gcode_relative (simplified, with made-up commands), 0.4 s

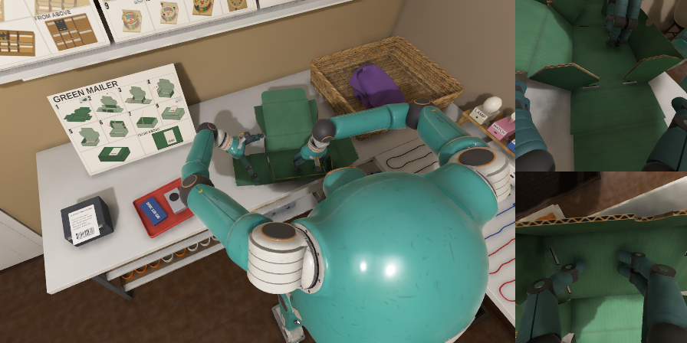R 407 -81 21, 14 0 -99, 22 97 3, 46, tips 0 -32 146, 12 31 147, -12 32 147. L 495 69 29, -32 -74 -59, -92 39 1, 126, tips 0 101 126, 12 -101 130, -12 -102 129. Base. Camera -119 346 936, 52 -22 -83, -37 -93 2

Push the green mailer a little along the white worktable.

T1 G91 G1 X0.0 Y0.0 Z0.0 A0.0 B0.0 C0.0 S47.1
T1 M100 (thumb) 0.0 -1.0 0.4
T2 G91 G1 X-7.8 Y-22.1 Z-9.9 A-5.0 B2.0 C-0.1 S126.1
